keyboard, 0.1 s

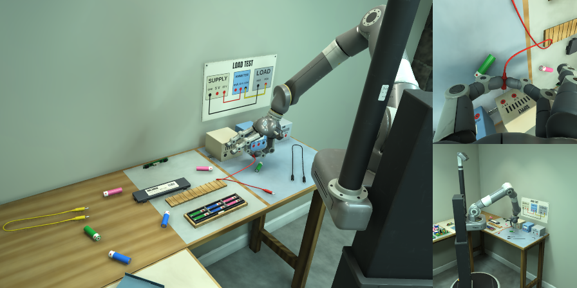R 193 688 1216, -37 92 -12, -87 -39 -28, 4, tips 0 -16 158, 30 110 168, 0 12 160, -30 110 168. Base. Camera 753, 3 47 88, 100 -6 0

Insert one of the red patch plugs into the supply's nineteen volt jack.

> a1 f4 w9 k2 q4 j3 x4
